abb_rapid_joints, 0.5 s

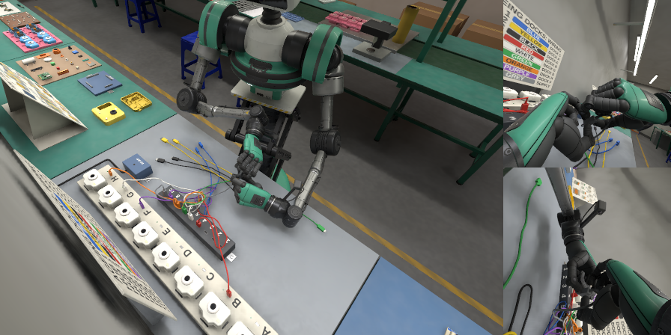R joints 42 9 -76 110 -28 -80 20, 454 107 115, 71 -30 -64, 60 74 32, 12, tips 17 28 107, 17 66 107, 6 43 74, -10 40 66, -21 39 60. L joints 28 20 -13 66 121 -91 -36, 448 99 103, -55 -81 -20, -65 57 -50, 0, tips 18 -36 106, 19 -58 108, 7 -45 63, -10 -42 56, -22 -42 51. Torso joints 273. Base. Camera 971 359 796, -62 -25 -74, -44 90 6
T_ROB_R: MoveAbsJ [41.8,9.0,-75.7,110.0,-27.8,-80.4,20.3], vmax, fine, tool0;
T_ROB_R: g_MoveTo 11.7;
T_ROB_R: Set_thumb [17.4,28.0,106.5];
T_ROB_R: Set_index [17.4,65.8,107.5];
T_ROB_R: Set_middle [6.5,43.5,73.9];
T_ROB_R: Set_ring [-9.9,40.4,66.3];
T_ROB_R: Set_little [-21.4,39.1,60.0];
T_ROB_L: MoveAbsJ [28.1,20.4,-12.6,66.0,121.4,-90.9,-35.9], vmax, fine, tool0;
T_ROB_L: g_MoveTo 0.2;
T_ROB_L: Set_thumb [17.5,-35.9,106.0];
T_ROB_L: Set_index [18.7,-57.6,108.0];
T_ROB_L: Set_middle [6.5,-44.6,63.2];
T_ROB_L: Set_ring [-10.0,-42.2,56.3];
T_ROB_L: Set_little [-21.9,-41.9,51.0];
Set_torso [273.1];
Set_base [0.0,0.0,0.0];

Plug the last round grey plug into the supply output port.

T_ROB_R: g_MoveTo 3.3;
T_ROB_R: Set_thumb [17.4,31.1,106.2];
T_ROB_R: Set_index [18.9,56.7,107.7];
T_ROB_R: Set_ring [-9.9,40.0,66.1];
T_ROB_R: Set_little [-21.2,39.1,60.2];
T_ROB_L: MoveAbsJ [28.0,20.4,-12.6,66.1,121.4,-90.9,-35.9], vmax, fine, tool0;
T_ROB_L: g_MoveTo 0.0;
T_ROB_L: Set_thumb [19.8,-52.2,96.4];
T_ROB_L: Set_index [22.0,-41.0,96.9];
T_ROB_L: Set_middle [6.5,-44.6,63.1];
T_ROB_L: Set_ring [-10.5,-41.7,57.0];
T_ROB_L: Set_little [-21.4,-41.7,51.0];
